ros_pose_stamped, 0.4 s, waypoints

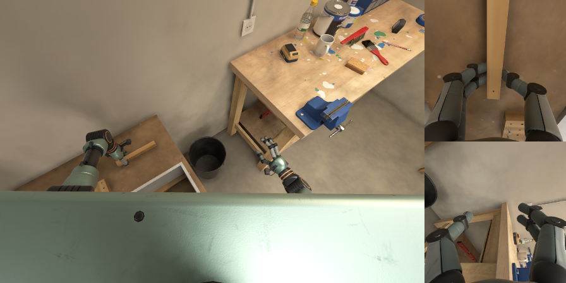R 446 -228 134, 85 51 -14, 23 -12 97, 79, tips 0 -49 146, 12 47 146, -12 47 147. L 416 450 27, 0 -1 -100, -82 -58 1, 17, tips 0 16 144, 12 -18 146, -12 -18 146. Base. Camera 114 1 893, 42 0 -91, 1 -100 0
right_pose: {position: {x: 0.4458, y: -0.2278, z: 0.1336}, orientation: {x: 0.442, y: 0.612, z: 0.603, w: 0.258}}
right_gripper: {position: 0.0792}
right_thumb: {thumb_x: 0.0000, thumb_y: -0.0489, thumb_z: 0.1456}
right_index: {index_x: 0.0115, index_y: 0.0475, index_z: 0.1464}
right_middle: {middle_x: -0.0115, middle_y: 0.0474, middle_z: 0.1468}
left_pose: {position: {x: 0.4156, y: 0.4503, z: 0.0273}, orientation: {x: 0.888, y: -0.460, z: 0.000, w: 0.003}}
left_gripper: {position: 0.0168}
left_thumb: {thumb_x: 0.0000, thumb_y: 0.0159, thumb_z: 0.1442}
left_index: {index_x: 0.0115, index_y: -0.0181, index_z: 0.1463}
left_middle: {middle_x: -0.0115, middle_y: -0.0180, middle_z: 0.1463}
base: {forward: 0.0000, left: 0.0000, turn_left: 0.000}

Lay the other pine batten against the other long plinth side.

right_pose: {position: {x: 0.4456, y: -0.2277, z: 0.1337}, orientation: {x: 0.442, y: 0.612, z: 0.603, w: 0.258}}
right_gripper: {position: 0.0806}
right_thumb: {thumb_x: 0.0000, thumb_y: -0.0492, thumb_z: 0.1456}
right_index: {index_x: 0.0115, index_y: 0.0476, index_z: 0.1464}
right_middle: {middle_x: -0.0115, middle_y: 0.0478, middle_z: 0.1468}
left_pose: {position: {x: 0.4147, y: 0.4504, z: 0.0635}, orientation: {x: 0.888, y: -0.460, z: 0.000, w: 0.004}}
left_gripper: {position: 0.0023}
left_thumb: {thumb_x: 0.0000, thumb_y: -0.0170, thumb_z: 0.1243}
left_index: {index_x: 0.0115, index_y: 0.0095, index_z: 0.1327}
left_middle: {middle_x: -0.0115, middle_y: 0.0120, middle_z: 0.1323}
